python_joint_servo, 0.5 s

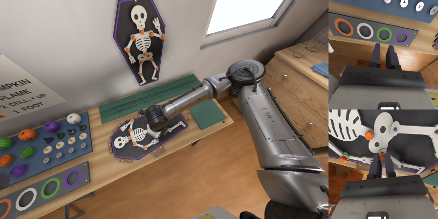R joints 91 24 -108 118 82 -74 54, 398 -48 46, 0 0 -100, 66 -75 0, 13. L joints 119 92 -112 120 93 -96 34, 358 481 179, 0 0 -100, 9 -100 0, 18. Torso joints 239. Camera 222 -21 591, 46 -16 -87, -32 -95 0
right.servo_j([1.589, 0.425, -1.891, 2.064, 1.431, -1.284, 0.937])
right.gripper.move(0.013)
left.servo_j([2.077, 1.606, -1.958, 2.103, 1.618, -1.682, 0.598])
left.gripper.move(0.018)
torso.move(0.239)

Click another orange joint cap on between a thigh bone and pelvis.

right.servo_j([1.571, 0.421, -1.902, 2.054, 1.409, -1.275, 0.938])
right.gripper.move(0.000)
